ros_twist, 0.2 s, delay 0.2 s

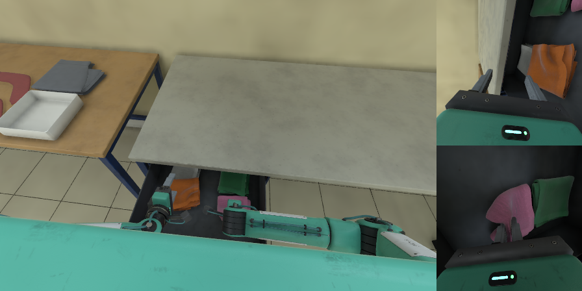R 364 -27 680, 39 -1 -92, 92 0 39, 10. L 404 203 803, 91 -2 -42, -42 0 -91, 74. Base. Head 6 54. Camera 126 8 1469, 58 6 -81, 10 -100 0

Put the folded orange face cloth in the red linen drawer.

right_twist: {linear: {x: -0.042, y: 0.000, z: -0.019}, angular: {x: 0.00, y: 0.29, z: 0.01}}
right_gripper: {position: 0.006}
left_twist: {linear: {x: 0.000, y: 0.000, z: 0.000}, angular: {x: 0.00, y: 0.00, z: 0.00}}
left_gripper: {position: 0.074}
cmd_vel: {linear: {x: 0.000, y: 0.000}, angular: {z: 0.00}}
head: {pan: 0.00, tilt: 0.00}
